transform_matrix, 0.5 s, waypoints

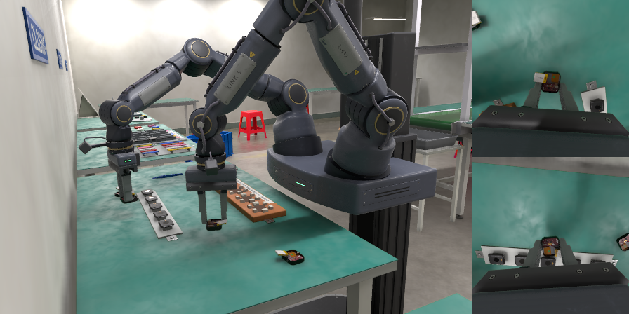R 624 -117 65, 1 0 -100, 18 -98 0, 34. L 452 122 54, 0 0 -100, 92 -38 0, 34. Base. Camera 693 865 388, -36 -90 -24, -92 38 -4
right matrix: 0.984 0.178 0.006 0.624 0.178 -0.984 0.000 -0.117 0.006 0.001 -1.000 0.065; gripper: 0.034
left matrix: 0.380 0.925 0.000 0.452 0.925 -0.380 0.003 0.122 0.003 -0.002 -1.000 0.054; gripper: 0.034
base: 0.000 0.000 0.000

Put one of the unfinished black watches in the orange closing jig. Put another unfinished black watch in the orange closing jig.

right matrix: 0.772 0.635 -0.004 0.505 0.635 -0.772 -0.003 -0.146 -0.005 0.000 -1.000 0.067; gripper: 0.028
left matrix: 0.920 0.392 -0.005 0.408 0.392 -0.920 0.002 0.101 -0.004 -0.004 -1.000 0.066; gripper: 0.028
